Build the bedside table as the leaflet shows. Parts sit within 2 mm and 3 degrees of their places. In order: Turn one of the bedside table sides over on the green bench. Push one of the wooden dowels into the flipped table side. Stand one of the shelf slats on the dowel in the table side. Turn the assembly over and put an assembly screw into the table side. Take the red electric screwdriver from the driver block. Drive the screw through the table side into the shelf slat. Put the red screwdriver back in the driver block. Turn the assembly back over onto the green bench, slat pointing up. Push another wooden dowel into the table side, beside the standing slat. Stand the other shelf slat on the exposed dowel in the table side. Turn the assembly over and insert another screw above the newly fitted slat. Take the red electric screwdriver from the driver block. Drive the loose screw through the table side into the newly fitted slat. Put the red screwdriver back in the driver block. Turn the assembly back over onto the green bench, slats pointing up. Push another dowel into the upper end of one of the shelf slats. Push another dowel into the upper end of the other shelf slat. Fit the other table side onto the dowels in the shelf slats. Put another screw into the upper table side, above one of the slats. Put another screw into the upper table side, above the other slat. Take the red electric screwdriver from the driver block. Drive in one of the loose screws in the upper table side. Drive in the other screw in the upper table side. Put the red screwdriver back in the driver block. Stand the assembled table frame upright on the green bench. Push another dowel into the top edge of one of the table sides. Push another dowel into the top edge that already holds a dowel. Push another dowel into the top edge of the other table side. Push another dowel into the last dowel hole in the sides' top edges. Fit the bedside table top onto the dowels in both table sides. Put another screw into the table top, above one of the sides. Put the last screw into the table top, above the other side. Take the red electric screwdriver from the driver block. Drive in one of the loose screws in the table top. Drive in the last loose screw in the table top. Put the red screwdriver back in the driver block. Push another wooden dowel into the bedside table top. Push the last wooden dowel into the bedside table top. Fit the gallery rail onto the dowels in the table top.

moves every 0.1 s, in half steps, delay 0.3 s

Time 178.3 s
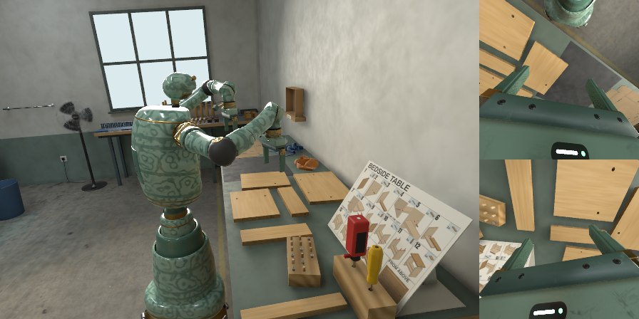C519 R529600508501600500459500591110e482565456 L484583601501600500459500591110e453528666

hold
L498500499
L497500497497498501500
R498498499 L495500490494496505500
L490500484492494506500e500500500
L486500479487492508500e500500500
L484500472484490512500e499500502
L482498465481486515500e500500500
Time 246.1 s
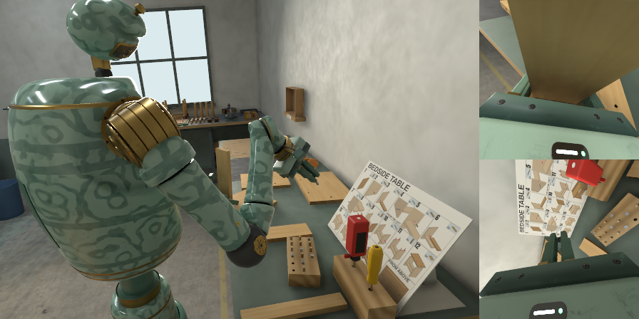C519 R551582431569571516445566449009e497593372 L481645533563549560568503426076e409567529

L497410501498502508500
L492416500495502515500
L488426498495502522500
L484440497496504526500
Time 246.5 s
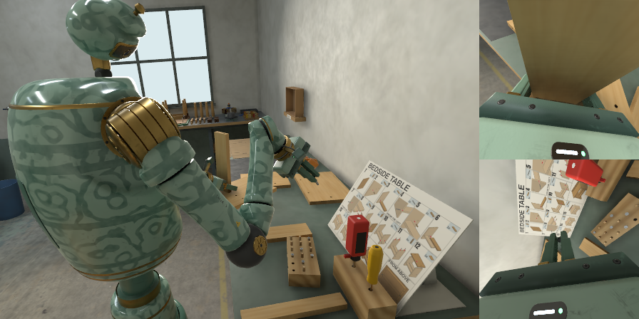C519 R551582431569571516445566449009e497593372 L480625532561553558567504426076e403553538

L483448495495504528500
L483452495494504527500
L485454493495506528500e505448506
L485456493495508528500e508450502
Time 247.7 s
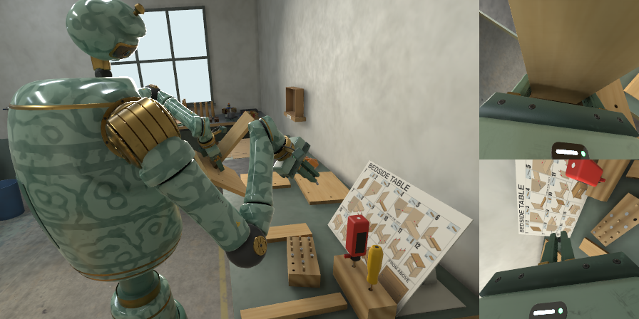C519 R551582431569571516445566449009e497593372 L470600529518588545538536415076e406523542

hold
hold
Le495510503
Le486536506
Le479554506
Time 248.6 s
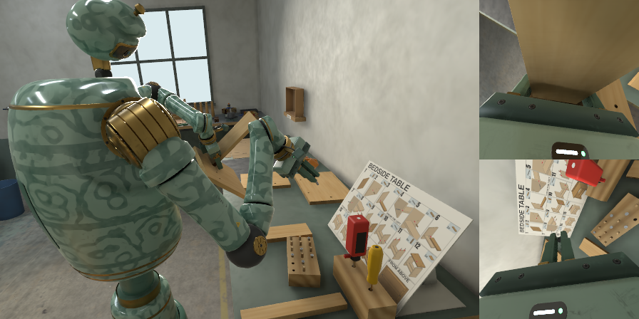C519 R551582431569571516445566449009e497593372 L470598529515588545535538414076e406521541

L501494496
hold
hold
L499492497498500499500
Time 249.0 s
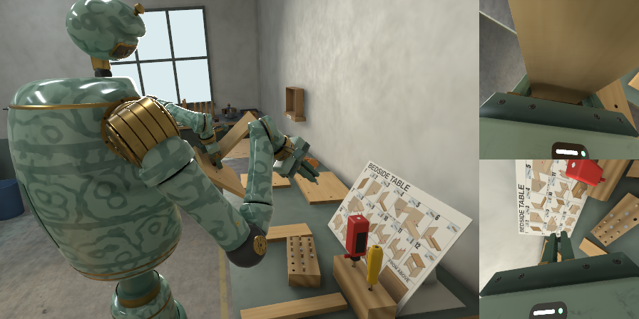C519 R551582431569571516445566449009e497593372 L469598529515588545535538414076e402536542

L497490495500506506500
L496486492500512513500
L494484492500516521500
L494480492500520525500
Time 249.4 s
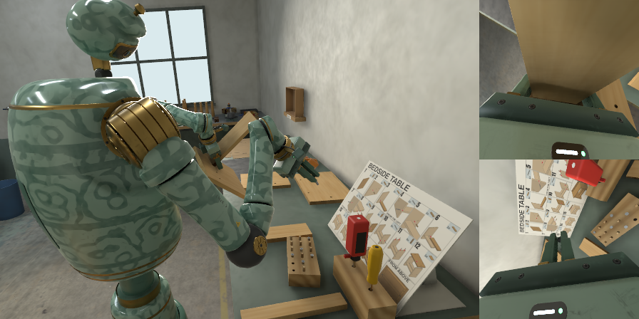C519 R551582431569571516445566449009e497593372 L469598529514588544534538414076e402536542

L495480490503522524500
L495480490504524522500
L497480491505526523500
L500480492505526523500
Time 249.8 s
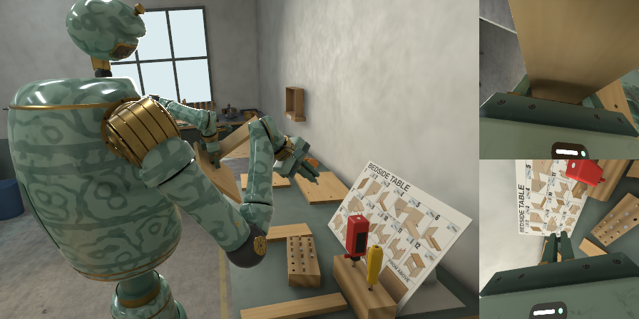C519 R551582431569571516445566449009e497593372 L468595528503590544514543411076e407532541

L502482492506526521500
L504484493507528519500
L505486491507530517500
L505488491507530517500
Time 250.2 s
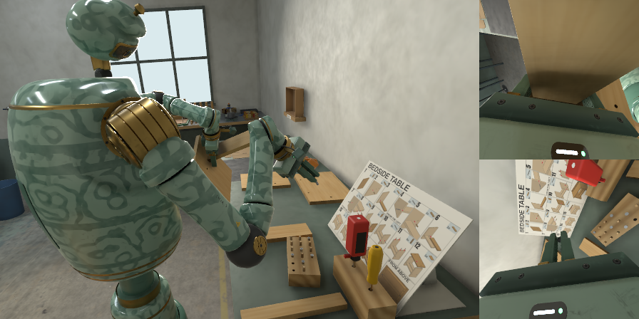C519 R551582431569571516445566449009e497593372 L468592526496587549488548413076e413529539

L507490492507530517500
L511492493510530516500
L513494493510530514500
L513496492510530514500
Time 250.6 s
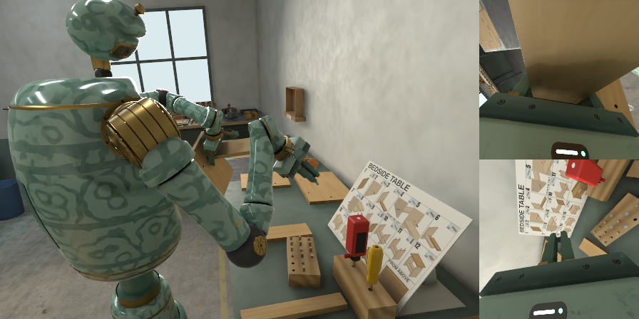C519 R551582431569571516445566449009e497593372 L469591525495583556461550422076e417528538

L513498492511532512500
L515498492513532512500
L516498495513530511500
L519498493513530511500
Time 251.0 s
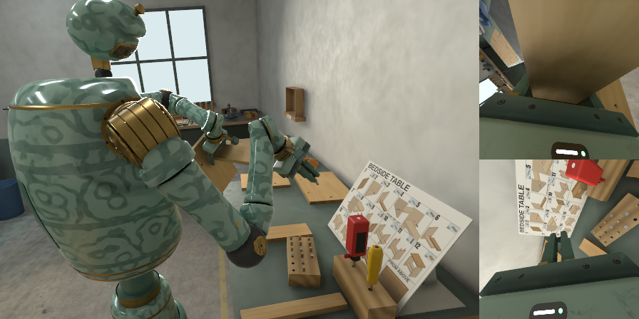C519 R551582431569571516445566449009e497593372 L472590524500577564439550439076e421530536

L519502491513532511500
L521502492516532509500
L523504495518530508500
L523504493518530508500
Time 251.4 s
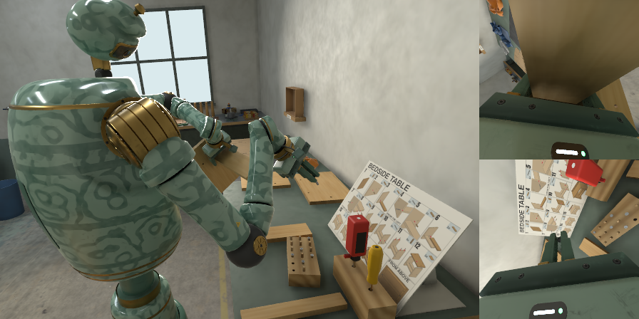C519 R551582431569571516445566449009e497593372 L476591523510570571422550462076e423534534

L523504493519528506500
L523506493521528507500
L525506493522528505500
L525506493524528503500
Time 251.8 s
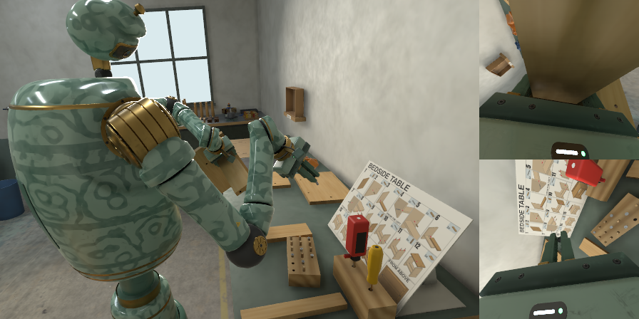C519 R551582431569571516445566449009e497593372 L482593523524560576413548489076e425538533

L526502496527526502500
L527500494527524502500
L527498494527522500500
L529496494530520499500
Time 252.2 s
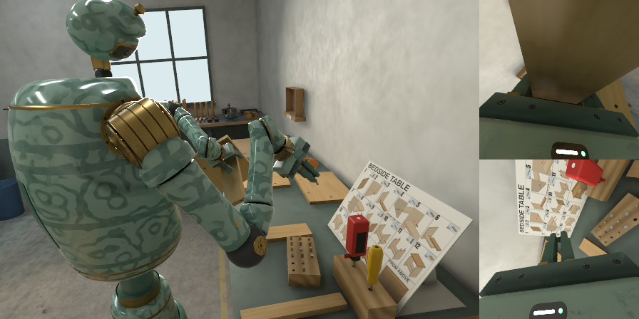C519 R551582431569571516445566449009e497593372 L487595522537549579412546513076e427541531

L528490496530520499500
L526484496532518497500
L526476496533516496500
L526472496533514494500
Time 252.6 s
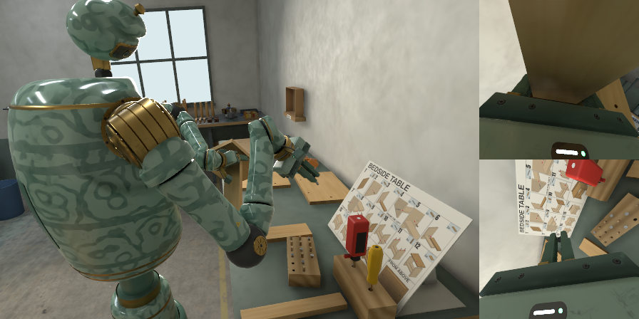C519 R551582431569571516445566449009e497593372 L495596521553529580417540540076e432542527

L526470496535512494500
L526472496536510492500
L526472496534510492500
L525474495534508492500
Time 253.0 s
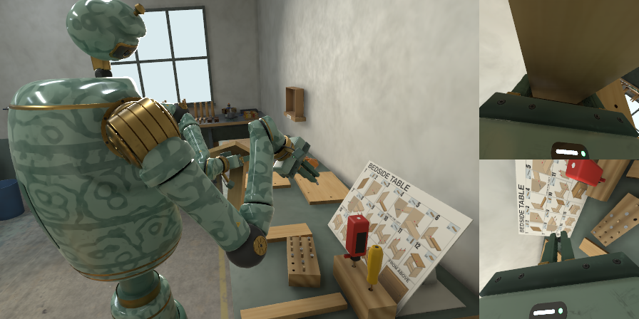C519 R551582431569571516445566449009e497593372 L501592520563507577425530558076e436543524

L523476495537506490500
L523480495537506489500
L520486496537504490500
L520490498535502490500
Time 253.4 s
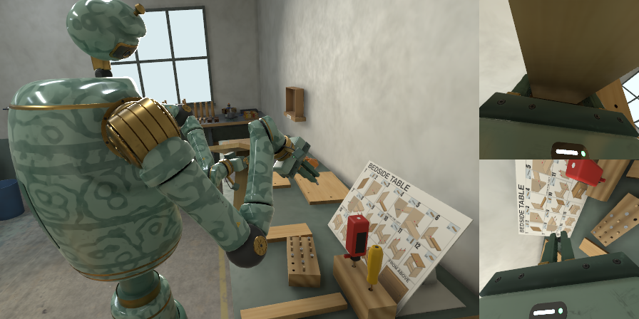C519 R551582431569571516445566449009e497593372 L507587519568483572431518570076e440545519

L516494497530502491500
L511492497523502493500
L505494497513500498500
hold
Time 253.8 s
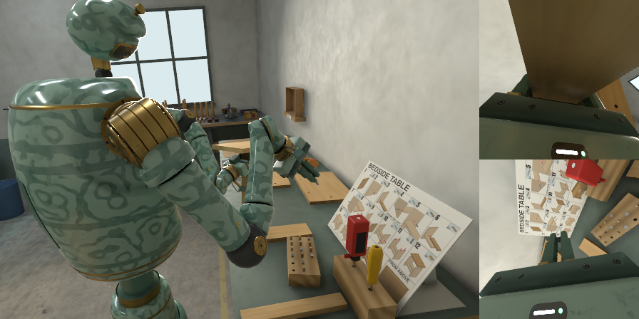C519 R551582431569571516445566449009e497593372 L512585519567460562434505575076e443551514

hold
L498494499503500499500
hold
hold
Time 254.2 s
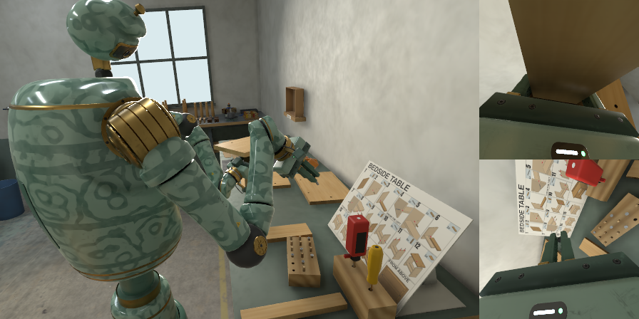C519 R551582431569571516445566449009e497593372 L513585518567454559434500575076e443552513

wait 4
L500504500
L501512498504500499500
L499520497
L499522497506500500500
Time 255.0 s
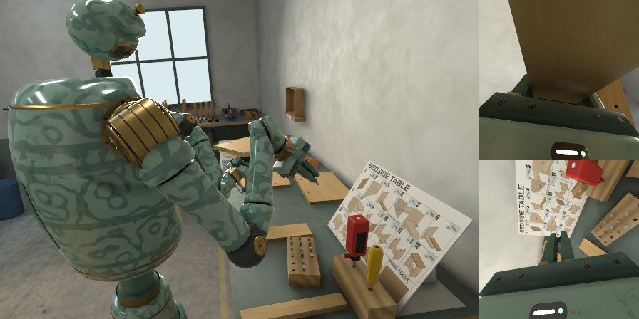C519 R551582431569571516445566449009e497593372 L513585519567454559434501575076e443552513

L499522497
L501516498
L500510500
L498504499
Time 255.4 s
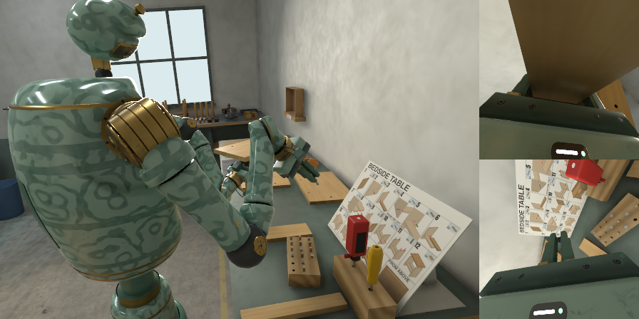C519 R551582431569571516445566449009e497593372 L513590518566452557434500575076e443558509

L498500499
hold
hold
hold
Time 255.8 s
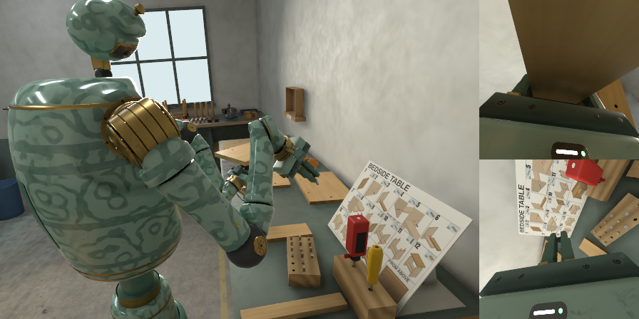C519 R551582431569571516445566449009e497593372 L513593518566452557434499575076e444559508

hold
R490494520495486496500
R482488545488470492500
R473484565483458486500
R469482578479448485500
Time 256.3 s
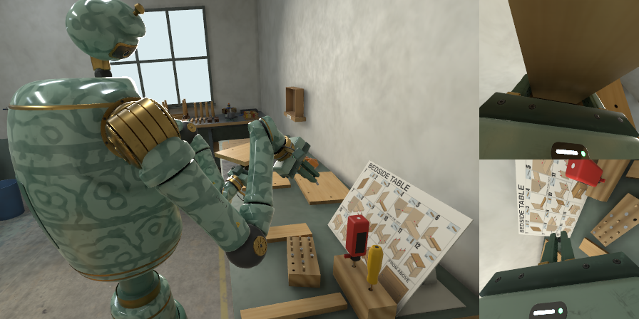C519 R550582433569570518448565446009e498593372 L513593518566452557434499575076e444559508

R466480584479444485500
R464480583479444485500
R461482584479442485500
R459482584479442487500
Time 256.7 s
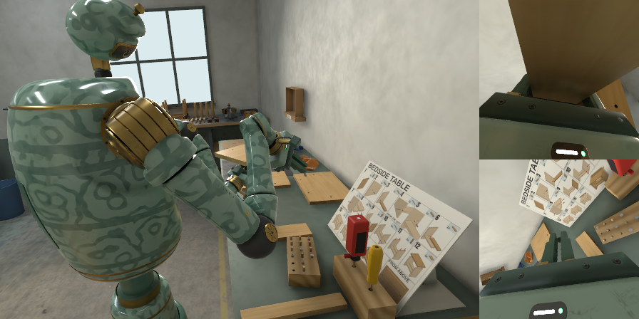C519 R544578449567567532478559423009e505587375 L513593518566452557434500575076e444559508

R458480581479442487500
R455480578478442489500
R453482576478442489500
R454482574478442491500
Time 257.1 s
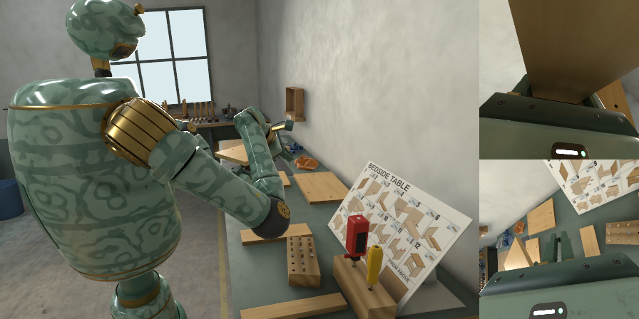C519 R537575464559566546514547413009e511581379 L513593518566452557434500575076e444559508

R453482571477442493500
R449482568475442492500
R448484565473444492500e499456565
R447486561471446493500e491454568 L498500499
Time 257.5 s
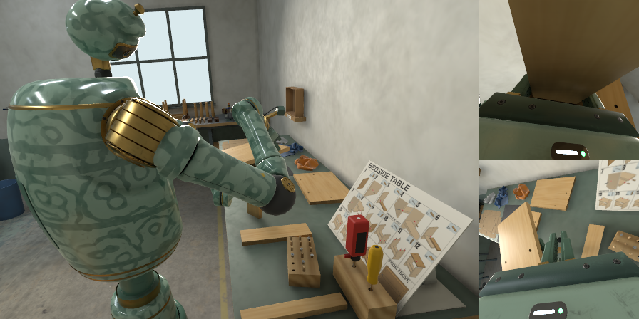C519 R527571482540572556558528423009e516570391 L513593518566452557434500575076e444559508

R446490559468446494500e486448573
R447494555468450496500e479446573
R453500542472458495500e476456564
R463504530478468497500
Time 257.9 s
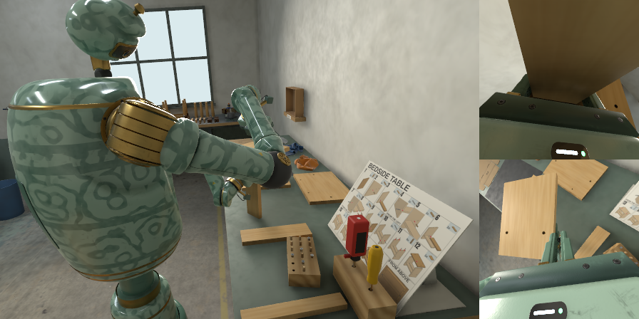C519 R517569494524581553583511445009e516562402 L513593518566452557434499575076e444559508

R480504517488484498500
R494500505496496499500
hold
hold
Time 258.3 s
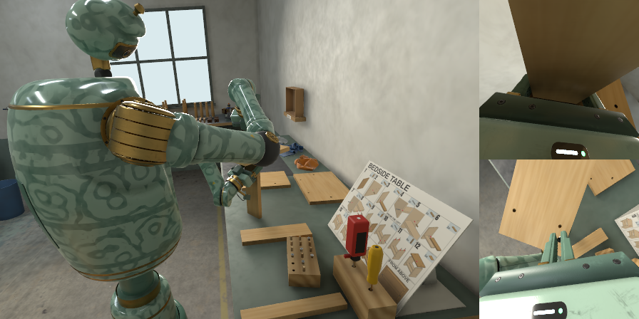C519 R508569503513591541595500470009e511552417 L513593518566452558434500575076e444559508

R500498500500500500500
hold
hold
hold
hold
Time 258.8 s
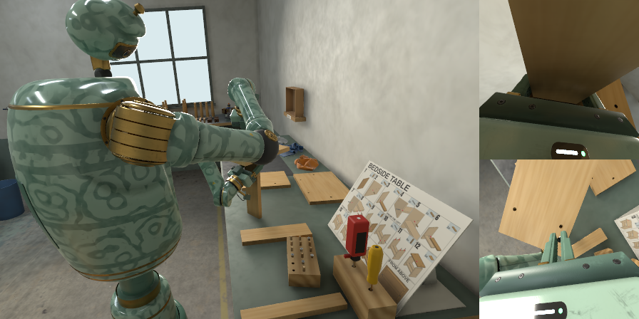C519 R508569503513591540595500470009e511551417 L513593518566452557434499575076e444559508

R503504509
R509510519
R513514527
R512516529500500500500
R509516519
R501516509500500500500
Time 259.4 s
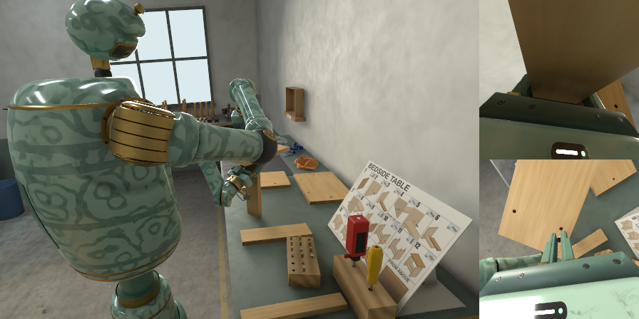C519 R509571506512591540595500470009e509551419 L513593518566452557434499575076e444559508

R499520502
R500522500
R501522498
R498520499
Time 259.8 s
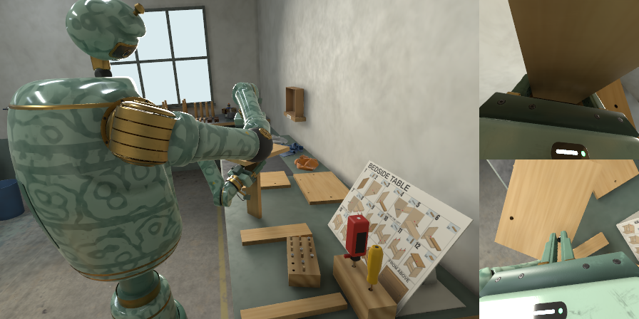C519 R511575510512591540596500470009e507552421 L513593518566452557434499575076e444559508

R498514499
R498510499
R498506499
hold
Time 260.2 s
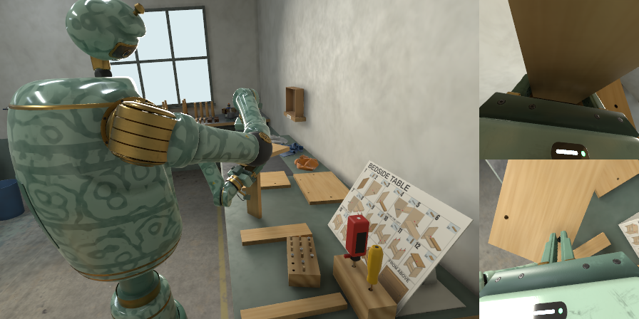C519 R511579510512591540595500470009e507554420 L513593518566452557434499575076e444559508

hold
R498502499
R498500499500500500514
hold
hold
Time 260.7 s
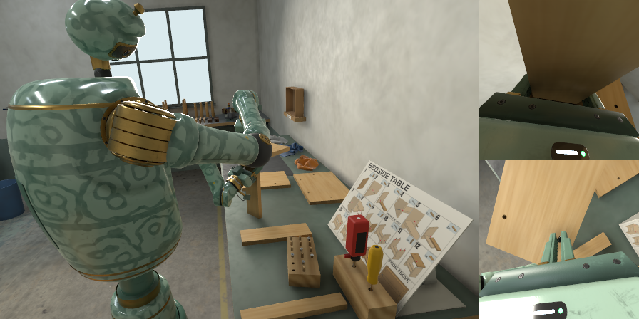C519 R511580510512591540595500470009e506554420 L513593518566452557434499575076e444559508

R498498499
R498494499
R498476499
R504462493501504504500
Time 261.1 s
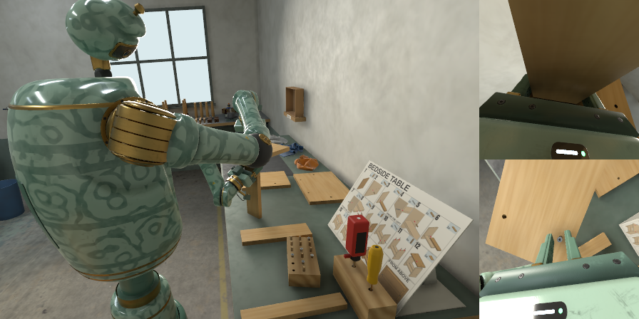C519 R511580509512591540595500470023e507554420 L513593518566452557434499575076e444559508

R526470464503520518500
R548490433503538530540
R562510415503550539540
R564520409504554541535
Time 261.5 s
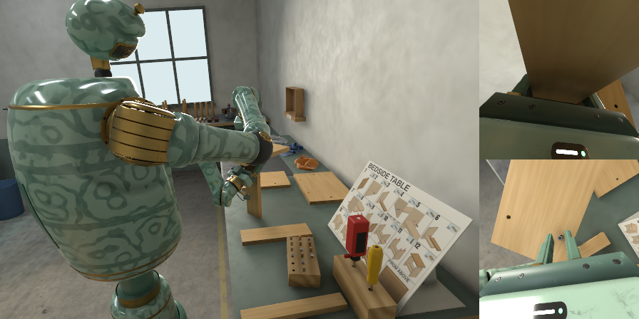C519 R512575508511591540595503467023e509553418 L513593518566452557434500575076e444559508

R563524406502556540500e534536412
R559524405502556540500
R560524403500558540500
R560522403498558539500
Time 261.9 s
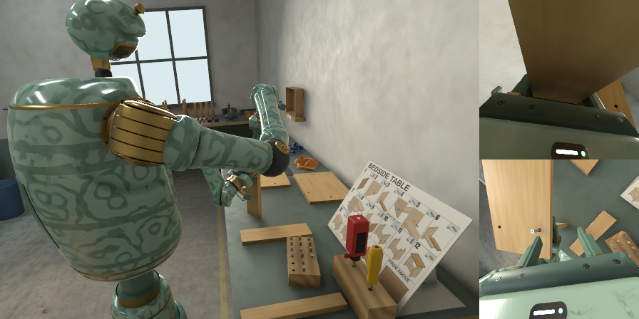C519 R525577490500591541572529437070e518559400 L513593518567452557434499575076e444559508

R558520401497560537500
R554520402497560537500
R552518401497560537500e505510409
R552518401497560535500
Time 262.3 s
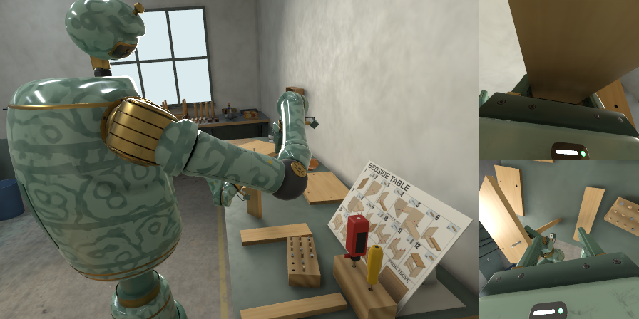C519 R538581469492590544528544415070e523563380 L513593518567452557434499575076e444559508

R553518399496562534500
R551516398496562534500
R549514398496562532500
R549516398496564532500
